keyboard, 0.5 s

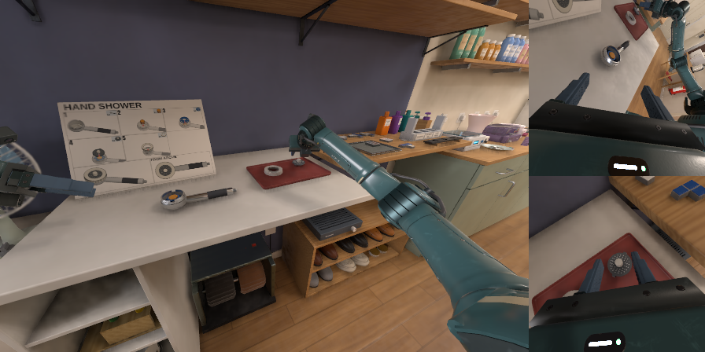R 147 238 692, 3 62 78, 100 0 -3, 50. L -377 193 321, 75 48 46, 66 -47 -58, 92. Base. Head -20 26. Camera 304, 0 45 89, 100 0 0

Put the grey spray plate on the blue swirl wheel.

R> d2 f6 w4 x22
